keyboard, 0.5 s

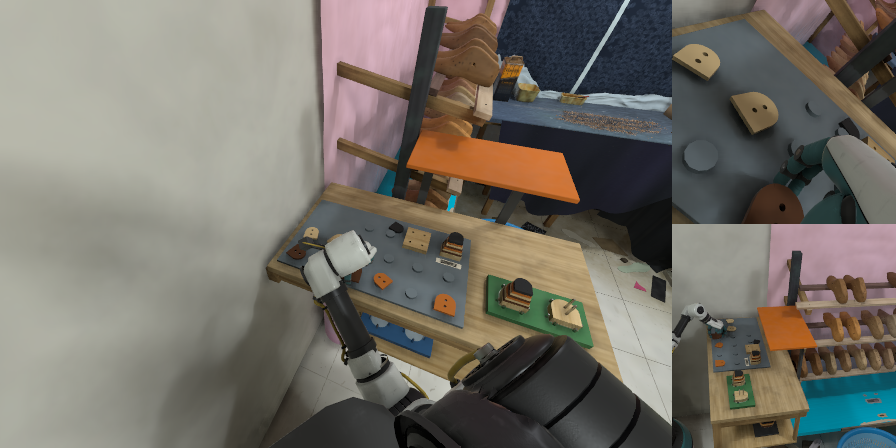R 42 592 440, 0 100 0, 30 0 95, 53, tips 15 11 124, 24 79 126, 6 79 125, -10 41 58, -21 40 53. Base. Head -31 44. Camera 624, 0 69 72, 100 0 0

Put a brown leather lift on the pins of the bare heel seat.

> d22 r66 w34 q8 x15 ring 0 1 -1 little 0 1 -1
